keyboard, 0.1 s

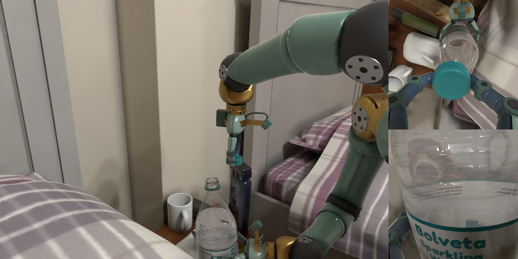R 50 443 526, -97 8 22, 22 1 98, 77, tips 0 -34 98, 0 54 91. L 77 248 542, 0 100 0, -33 0 -94, 24, tips 0 16 96, 0 -19 96. Camera 605, 0 32 95, 100 0 0

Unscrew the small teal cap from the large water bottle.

R> d2 f1 x15 L> a2 f4 s2 x14
